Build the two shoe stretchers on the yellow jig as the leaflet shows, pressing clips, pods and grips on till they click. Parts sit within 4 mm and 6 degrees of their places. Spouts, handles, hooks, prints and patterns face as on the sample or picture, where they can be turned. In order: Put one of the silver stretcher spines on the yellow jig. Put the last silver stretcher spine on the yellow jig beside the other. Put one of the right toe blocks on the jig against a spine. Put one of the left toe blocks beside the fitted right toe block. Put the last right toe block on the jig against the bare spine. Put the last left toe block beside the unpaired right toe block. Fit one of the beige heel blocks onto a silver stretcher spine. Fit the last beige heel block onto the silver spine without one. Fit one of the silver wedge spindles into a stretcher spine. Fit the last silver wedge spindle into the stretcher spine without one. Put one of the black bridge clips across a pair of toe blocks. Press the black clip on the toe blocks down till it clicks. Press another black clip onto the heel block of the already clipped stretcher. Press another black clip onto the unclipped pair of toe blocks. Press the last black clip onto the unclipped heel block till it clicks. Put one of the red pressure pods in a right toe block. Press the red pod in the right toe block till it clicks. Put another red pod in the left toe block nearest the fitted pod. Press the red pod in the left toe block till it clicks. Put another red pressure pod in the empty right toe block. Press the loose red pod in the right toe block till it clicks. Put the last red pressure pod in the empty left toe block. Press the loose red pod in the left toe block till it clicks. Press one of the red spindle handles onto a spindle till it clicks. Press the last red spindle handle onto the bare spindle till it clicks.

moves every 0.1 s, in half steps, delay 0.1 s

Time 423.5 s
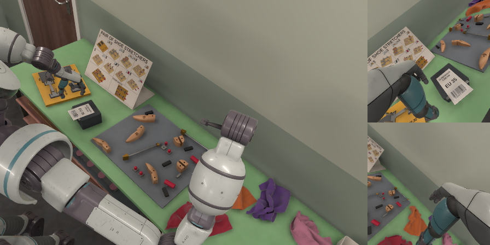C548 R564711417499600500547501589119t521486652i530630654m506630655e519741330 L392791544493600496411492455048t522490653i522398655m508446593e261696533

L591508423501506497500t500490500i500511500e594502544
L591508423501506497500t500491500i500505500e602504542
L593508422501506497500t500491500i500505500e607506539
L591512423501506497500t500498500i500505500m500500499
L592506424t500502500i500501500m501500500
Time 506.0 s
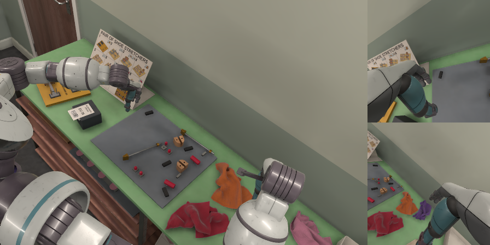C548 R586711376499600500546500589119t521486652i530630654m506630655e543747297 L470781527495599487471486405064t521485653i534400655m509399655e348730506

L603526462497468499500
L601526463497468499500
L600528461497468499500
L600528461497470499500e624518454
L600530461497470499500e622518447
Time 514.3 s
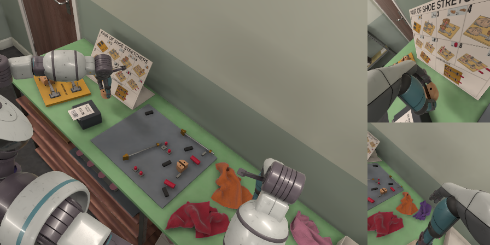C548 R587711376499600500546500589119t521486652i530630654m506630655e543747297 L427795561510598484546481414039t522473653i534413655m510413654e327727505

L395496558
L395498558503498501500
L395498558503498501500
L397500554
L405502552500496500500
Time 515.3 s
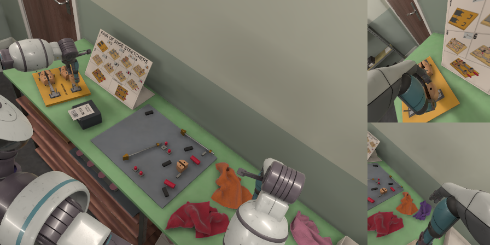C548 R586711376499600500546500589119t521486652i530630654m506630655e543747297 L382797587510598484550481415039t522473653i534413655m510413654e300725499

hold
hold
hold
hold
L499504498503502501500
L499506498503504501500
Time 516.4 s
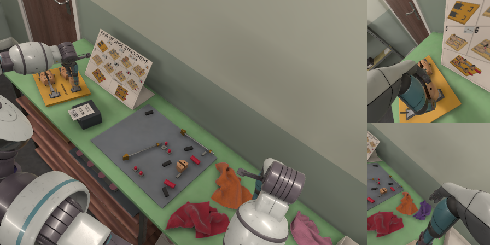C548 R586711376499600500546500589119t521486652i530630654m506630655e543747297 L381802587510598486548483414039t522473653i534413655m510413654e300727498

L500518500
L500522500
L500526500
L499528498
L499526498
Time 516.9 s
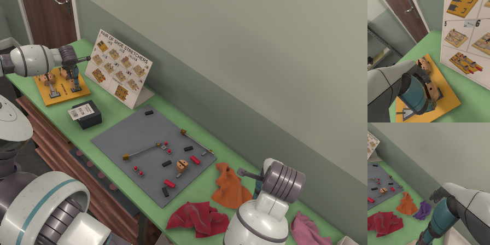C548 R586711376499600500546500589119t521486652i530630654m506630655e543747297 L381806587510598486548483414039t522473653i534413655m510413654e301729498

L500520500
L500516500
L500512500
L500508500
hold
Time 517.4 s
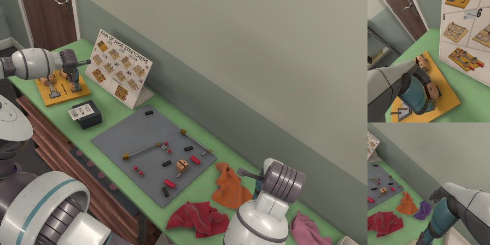C548 R586711376499600500546500589119t521486652i530630654m506630655e543747297 L381812587510598485548483414039t522473653i534413655m510413654e301731498

hold
L500504500t501488498i499507499m499506499
Lt499500500i500501500m500501500
Lt500501500i500499500m500499500
hold
L500502500t500500499i500499500m500498500
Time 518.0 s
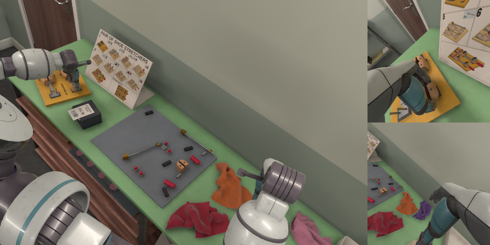C548 R586711375499600500546500589119t521486652i530630654m506630655e543747297 L381812587510599486548483414042t522475653i534412655m509413654e301731498

L500498500i500499500m500497501
L498494501t500504500i500494500m500493501
L498488501t499508500i500490499m500489500
L500472500t499508500m500487500
L502458499t499504500i499496500m500494500
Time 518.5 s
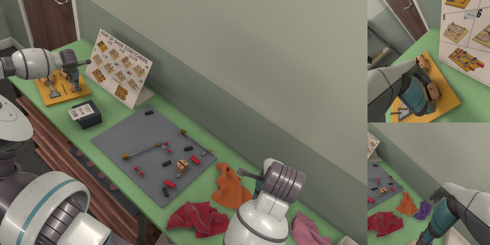C548 R587711376499600500546500589119t521486652i530630654m506630655e543747297 L381811587510599486548483414052t522479653i534406655m509407655e301731498

L502466499m500499500e496466505
L502486499t500499500m500502500e503456510
Le505450509
Le507452508
Le507452508
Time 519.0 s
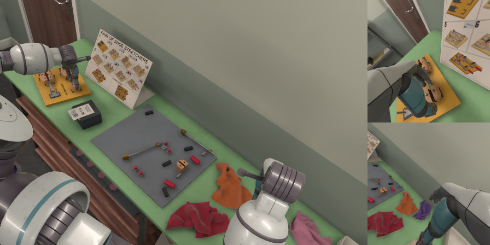C548 R586711375499600500546500589119t521486652i530630654m506630655e543747297 L381806587509599486548483414060t521482653i533402655m509401654e301722499

Le509452507
Le510450506
Le516448507
Le515452505
Le517452506
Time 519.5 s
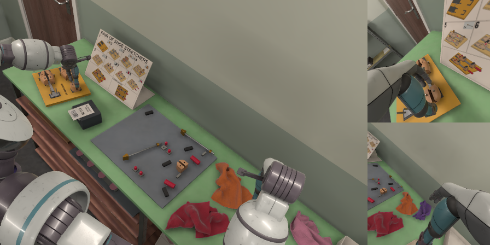C548 R586711376499600500546500589119t521486652i530630654m506630655e543747297 L381805587510599486548483414060t522482653i533402655m509401654e304710501

Le522450506
Le524450505
Le525450504
L502502499e527452503
Le533452504
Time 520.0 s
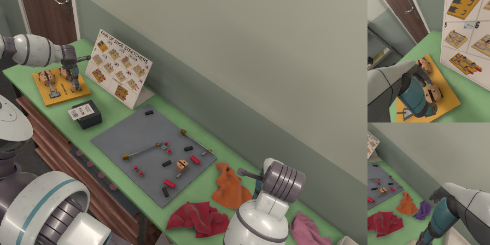C548 R586711376499600500546500589119t521486652i530630654m506630655e543747297 L381806587510598486548483414060t522482653i533402655m509401654e309698502

Le536448502
L500498500500500500500e536452502
Lt500501500e540452502
L503486498500504500500t500503500i500497499m500498500
L509464495501508502500
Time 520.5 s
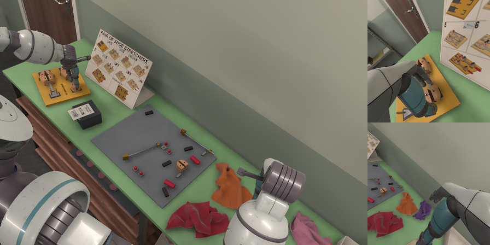C548 R586711376499600500546500589119t521486652i530630654m506630655e543747297 L381805587510598486548483414060t522482653i533402655m509401654e318686503

L525454483499518503500i500498500
L547460465500528504500
L565476450499536505500
L579484444500538504500
L584490441500540504500e528478500
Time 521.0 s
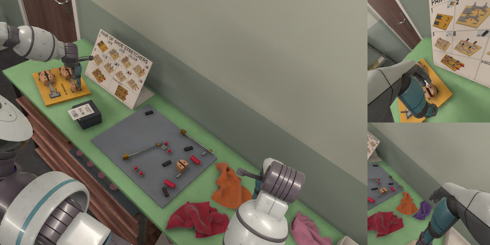C548 R586711376499600500546500589119t521486652i530630654m506630655e543747297 L389797580505599485532484407065t521485653i533400655m510400654e318679501

L583494439500540504500
L581494440501542506500
L580496439501542506500
L580496439500540504500e538484501
L580496439502540503500
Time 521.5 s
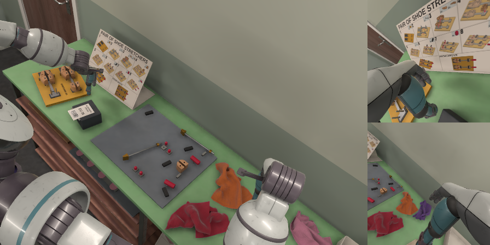C548 R586711376499600500546500589119t521486652i530630654m506630655e543747297 L409795565494599486498486401065t521485653i533400655m510400654e326674502

L582498438502540503500
L582500438502540503500
L580500439502540503500e545492501
L579498437504540502500e544490500
L579498437504540502500e546490499
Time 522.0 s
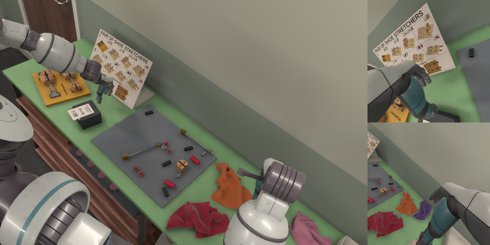C548 R586711376499600500546500589119t521486652i530630654m506630655e543747297 L429795550486599492464488408065t521485653i533400655m510400654e336671502

L578502435504540502500e550492498
L581498436504540502500
L582496438504542500500
L578504435503542501500
L576502436505540501500e551498495
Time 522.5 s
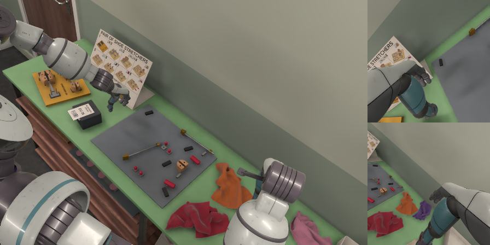C548 R587711376499600500546500589119t521486652i530630654m506630655e543747297 L450794534482598502434490426065t521485653i533400655m510400654e349669501

L579498437505540501500e556494492
L579500437504540500500e558496491
L579500437504540500500e555498491
L576500436504540500500e557500490
L575504435504540500500e557504490
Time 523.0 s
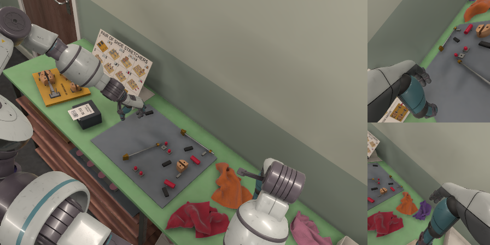C548 R587711376499600500546500589119t521486652i530630654m506630655e543747297 L470794518484598513412492453065t521485653i533400655m510400654e364668499

L577496438505540497500e556496485
L575504435503542498500e560498483
L575504435505542497500e562502482
L577502438505540497500
L574504437505540497500
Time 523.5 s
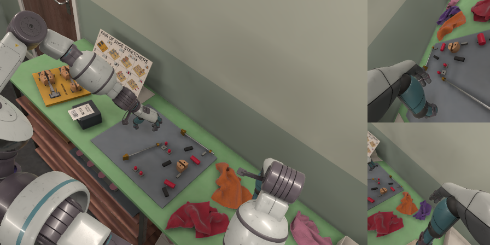C548 R586711376499600500546500589119t521486652i530630654m506630655e543747297 L489795502491597522401494487065t521485653i533400655m510400654e379668495

L574504437503540498500
L574502437502540496500e579486458
L567502444504536495500e577484454
L554502454502530496500e566480454
L545504462502524496500e574472440
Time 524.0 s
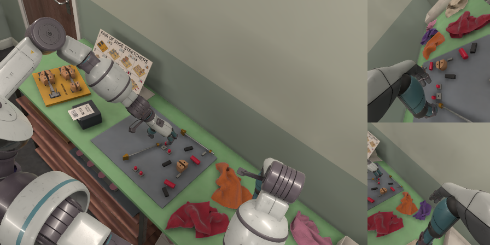C548 R587711376499600500546500589119t521486652i530630654m506630655e543747297 L508796487502596528402495522065t521485653i533400655m510400654e398665486

L539504468501522497500
L534502471502520496500e569468431
L532498476503516498500e533494469
L526506478502514499500e519516493
L528504481500516500500e522512487
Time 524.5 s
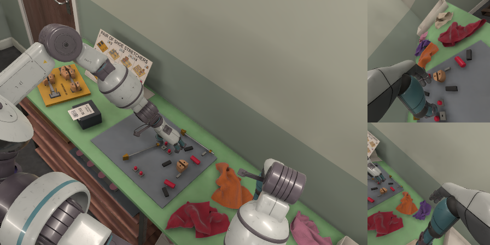C548 R587711375499600500546500589119t521486652i530630654m506630655e543747297 L518796478509595528408497539065t521485653i533400655m510400654e415658470

L530506475500518500500e523516488
L542508466502522496500e524522490
L557514450502530496500e533540492
L557526450502534496500
L544538465502532496500e520564514
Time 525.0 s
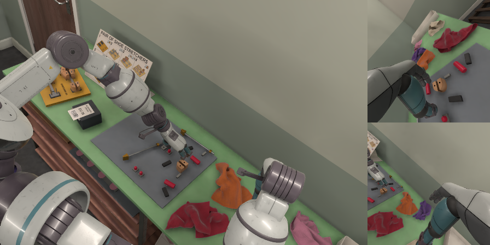C548 R586711376499600500546500589119t521486652i530630654m506630655e543747297 L526798472515595528415498553065t521485653i533400655m509400654e422663467

Re499500498 L525540480500522496500e506562522
L509538495501510497500e497554527
L500524500e494530517
L499512498499502498500e498516508
Le499502503
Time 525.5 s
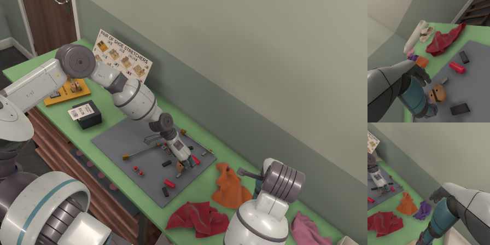C548 R586711376499600500546500589119t521486652i530630654m506630655e543748297 L534808465522594525427499568065t521485653i533400655m510400654e424677471

hold
L499504498
L502496503
L498512501501498502500
L497522499
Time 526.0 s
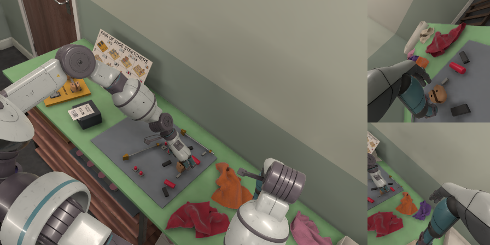C548 R587711376499600500546500589119t521486652i530630654m506630655e543747297 L535807465523594525427499569065t521485653i533400655m509400654e424677471

L500528500502498499500e497526511
L500532500e495532515
L501528502e499528510
L500524500t500498500i500502500m500502500e503524505
L500516500t500495500e502516503
